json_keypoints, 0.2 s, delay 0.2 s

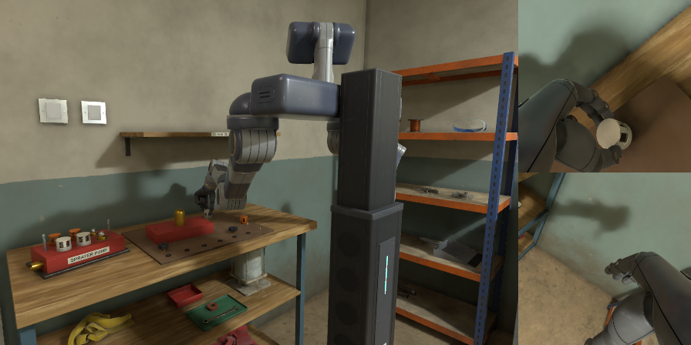R 231 -663 114, 0 0 -100, 100 0 0, 96, tips 15 -12 123, 21 106 124, 4 106 125, -13 107 122, -28 104 102. L 679 -33 42, 0 0 -100, -100 4 0, 31, tips 15 -23 124, 23 -69 125, 7 -69 125, -10 -40 63, -21 -39 57. Base. Camera -487 698 398, 74 -66 -13, -67 -74 0
{"right": {"points": [231.5, -663.0, 233.6, 173.2, -662.9, 113.7, 289.2, -662.9, 113.4], "thumb": [14.9, -12.0, 123.1], "index": [21.1, 105.6, 124.2], "middle": [3.9, 106.3, 125.3], "ring": [-12.6, 106.7, 121.6], "little": [-28.1, 104.3, 102.2]}, "left": {"points": [678.7, -33.3, 162.5, 653.1, -31.9, 42.5, 704.4, -33.9, 42.5], "thumb": [15.2, -22.9, 124.2], "index": [23.5, -69.1, 125.1], "middle": [6.6, -69.4, 125.0], "ring": [-9.6, -40.3, 63.1], "little": [-21.2, -39.4, 57.4]}, "base": [0.0, 0.0, 0.000]}

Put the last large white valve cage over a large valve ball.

{"right": {"points": [231.4, -662.8, 233.6, 173.1, -662.8, 113.7, 289.1, -662.8, 113.5]}, "left": {"points": [668.3, 3.0, 187.7, 650.5, 3.0, 67.7, 686.8, 2.6, 67.8], "thumb": [15.7, -32.0, 122.6], "index": [22.9, -64.9, 124.3], "middle": [6.6, -64.3, 123.1], "ring": [-9.5, -40.3, 58.5], "little": [-20.7, -39.7, 54.0]}, "base": [-0.1, 0.1, 0.000]}
